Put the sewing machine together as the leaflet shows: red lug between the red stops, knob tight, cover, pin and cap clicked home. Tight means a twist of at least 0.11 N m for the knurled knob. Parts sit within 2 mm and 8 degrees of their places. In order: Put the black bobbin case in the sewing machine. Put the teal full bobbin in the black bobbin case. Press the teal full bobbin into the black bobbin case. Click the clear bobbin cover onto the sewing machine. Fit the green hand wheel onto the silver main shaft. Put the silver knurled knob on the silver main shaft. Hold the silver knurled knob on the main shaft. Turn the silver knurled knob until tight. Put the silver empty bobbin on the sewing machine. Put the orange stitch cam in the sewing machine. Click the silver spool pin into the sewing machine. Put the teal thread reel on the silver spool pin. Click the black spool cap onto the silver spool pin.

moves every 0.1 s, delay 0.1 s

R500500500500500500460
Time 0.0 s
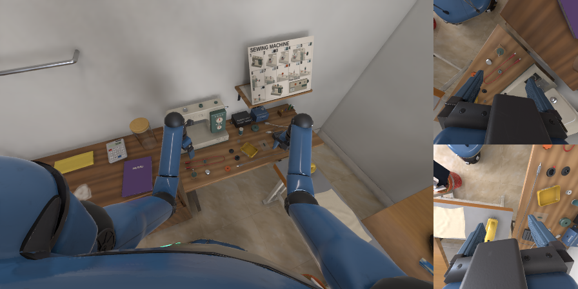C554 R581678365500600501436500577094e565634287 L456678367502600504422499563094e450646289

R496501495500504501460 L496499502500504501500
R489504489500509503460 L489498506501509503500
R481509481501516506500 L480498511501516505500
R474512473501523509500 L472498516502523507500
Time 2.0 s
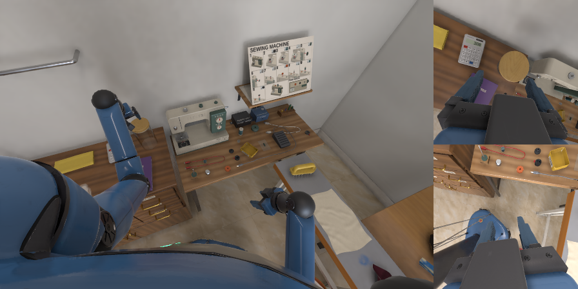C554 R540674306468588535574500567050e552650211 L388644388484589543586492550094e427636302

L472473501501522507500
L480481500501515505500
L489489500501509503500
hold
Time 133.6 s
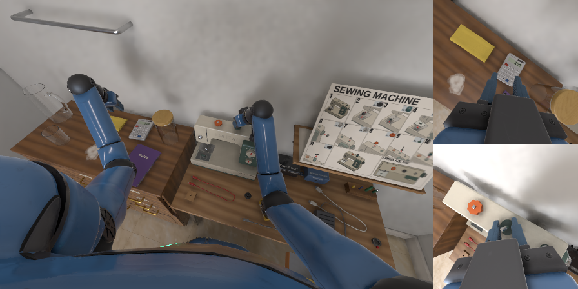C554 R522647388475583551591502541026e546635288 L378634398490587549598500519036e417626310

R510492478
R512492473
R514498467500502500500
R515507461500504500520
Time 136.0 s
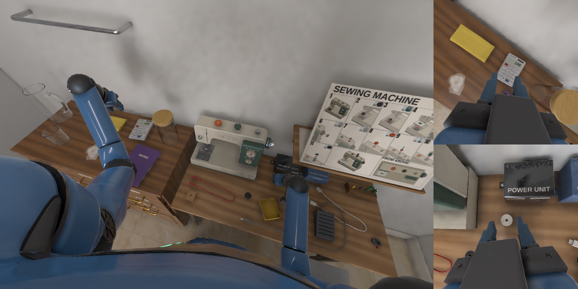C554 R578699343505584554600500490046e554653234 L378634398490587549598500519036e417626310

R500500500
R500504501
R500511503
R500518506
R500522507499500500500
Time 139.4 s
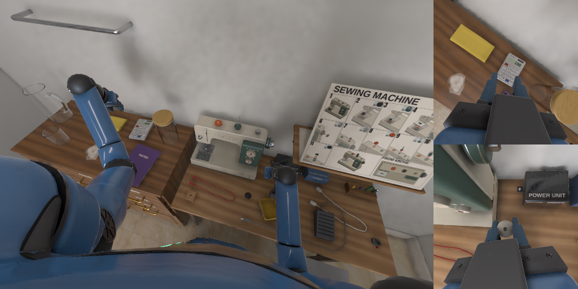C554 R561686347504585553600500494029e554653237 L378634398490587549598500519036e417626311

R469455508500497501500
R471455511500497500500
R472455513500497500500
R473455516500497500500
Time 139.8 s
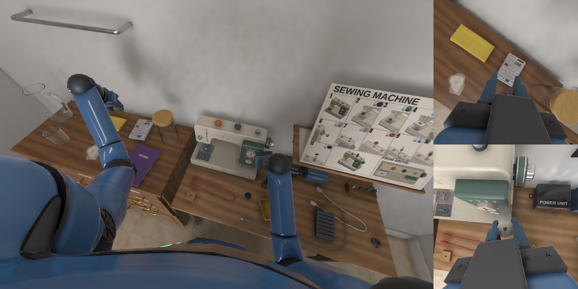C554 R548667350501584554600500498029e553652247 L378634398490587549598500519036e417626311

R474455519500497500500
R476456523
R479459527499498501500
R480460531499497501500
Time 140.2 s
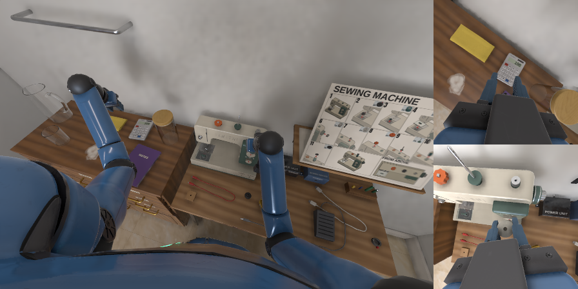C554 R536648358499584554600500502029e548647265 L378634398490587549598500519036e417626310

R482461535500497500500
R483463537501498500500
R484464537501498500500
R486467536
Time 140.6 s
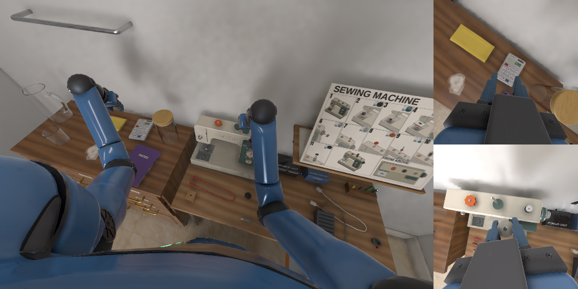C554 R528631373497585553600500505029e542636285 L378634398490587549598500519036e417626310

R488472533500499500500
R493487525
R498501517501499501500
R501505509
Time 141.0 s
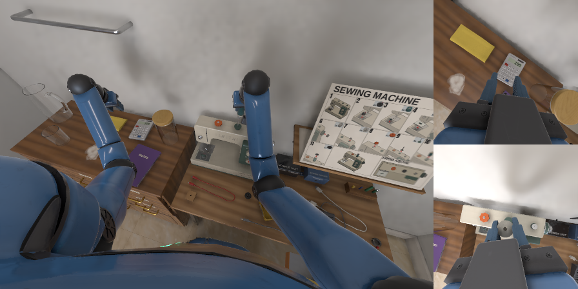C554 R523620386496585552600500507029e539624298 L378634398490587549598500519036e417626310

hold
hold
hold
L500500500
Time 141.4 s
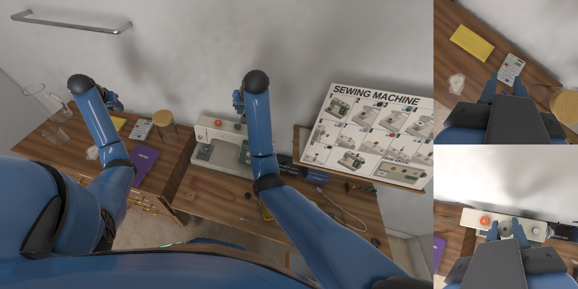C554 R522621389495585553600501508029e539624299 L378634398490587549598500519036e417626310

R500502499500500499500
R500505499
R500505499
R499505498501500500500
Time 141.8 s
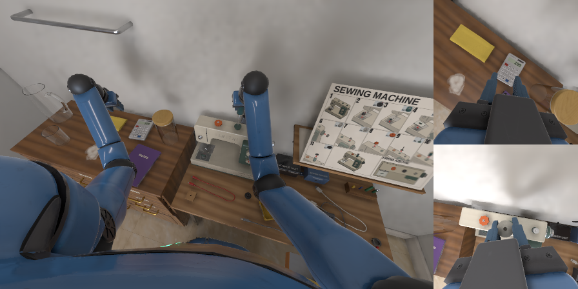C554 R523622389496585553600500508029e539624298 L379634398490587549598500519036e417626310

R499505499
R500505499
R500505499
R500505500
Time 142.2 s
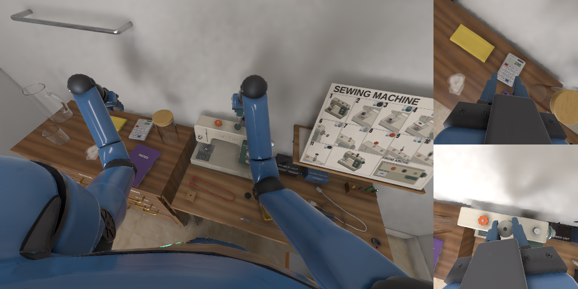C554 R522625388496584554600500508029e539626297 L379634398490587549598500519036e417626310

R500505500
R500505500
R500505500
R500505499
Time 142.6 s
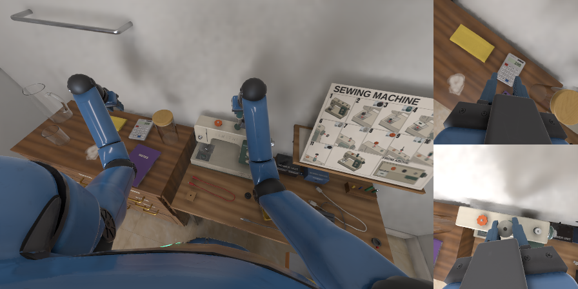C554 R522627388496584554600500508029e539627296 L379634398490587549598500519036e417626310

hold
hold
hold
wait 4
R500506500
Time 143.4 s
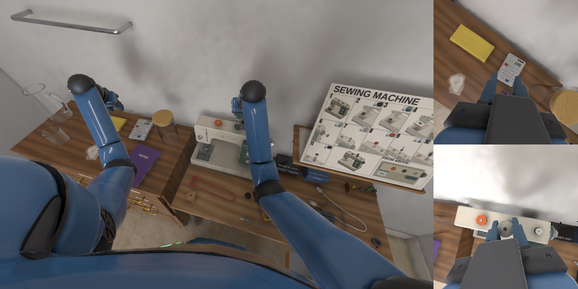C554 R522628388496584554600500508029e539627295 L379634398490587549598500519036e417626310

R500514500
R500518500
R500519499
R500517500
